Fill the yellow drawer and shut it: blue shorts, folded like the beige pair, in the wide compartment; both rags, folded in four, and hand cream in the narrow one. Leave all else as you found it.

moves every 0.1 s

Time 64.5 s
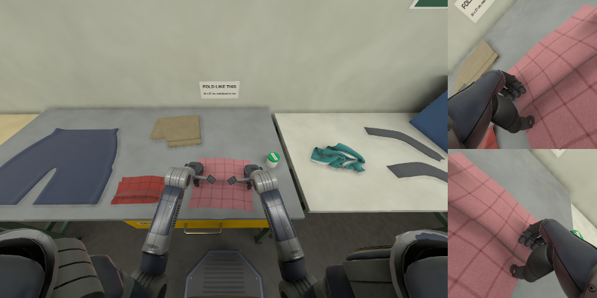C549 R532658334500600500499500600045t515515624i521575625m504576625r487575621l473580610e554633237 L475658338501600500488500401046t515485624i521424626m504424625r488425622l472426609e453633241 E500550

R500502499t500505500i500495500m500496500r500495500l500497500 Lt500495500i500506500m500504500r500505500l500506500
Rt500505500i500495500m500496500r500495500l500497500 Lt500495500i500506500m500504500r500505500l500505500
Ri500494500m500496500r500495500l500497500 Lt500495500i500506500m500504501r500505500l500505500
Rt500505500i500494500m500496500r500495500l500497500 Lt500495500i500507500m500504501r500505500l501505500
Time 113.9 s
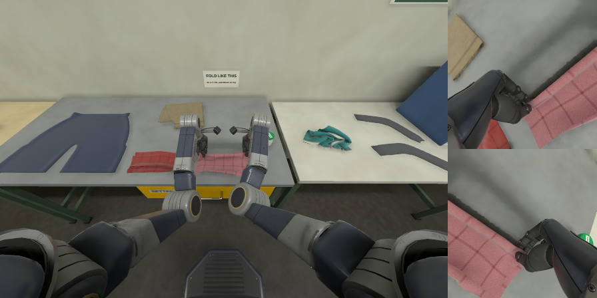C550 R534652370499593464492536593000t516541623i521555626m504555625r487549621l472551609e522606289 L479652371500593464490464407000t518463624i524451625m504451625r487453622l473451609e473613289 E500550

R500508516497500500500 L500508516497500500500
R500506514497500500500 L500506515497500500500
R501504511498500499500 L500503512497500500500
R501502508498500500500 L500502508
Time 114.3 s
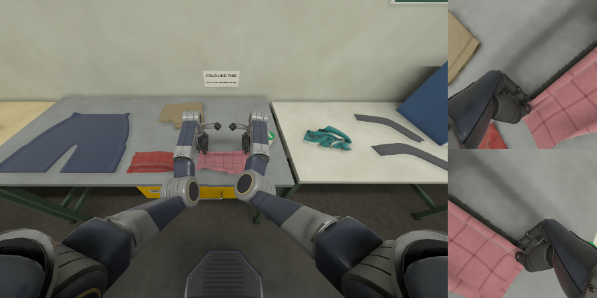C550 R534655376500591460492540591000t516541623i521555626m504555625r487549621l472551609e526600296 L479655377500591459490459409000t518463624i524451625m504451625r487453622l473451609e472606296 E500550

hold
hold
R500499498 L500499499500500500500
L500499499
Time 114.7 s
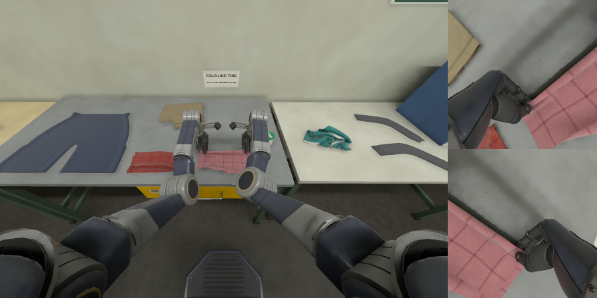C550 R534655377500591459492541591000t516541623i521555626m504555625r487549621l472551609e527599297 L479655377500591459490459409000t518463624i524451625m504451625r487453622l473451609e471605298 E500550

hold
R500499499 L500498498
R500493497502500500500 L500492496502500500500
R500485495505500500500 L500485494504500500500
R500477490507500500500 L500477491507500500500
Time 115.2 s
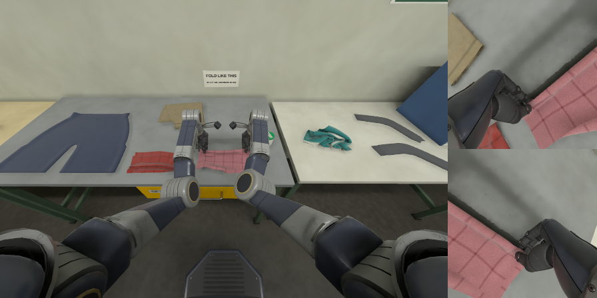C550 R534652376500593462492538592000t516541623i521555626m504555625r487549621l472551609e525600295 L479652376500592462490462408000t518463624i524451625m504451625r487453622l473451609e472607295 E500550

R500472487508500500500 L499472488508500500500
R500472485509500499500 L500471485509500500500
R500473485509500500500e487508484 L500473484509500500500e507512484
R501475484508499500500 L500475483508500500500
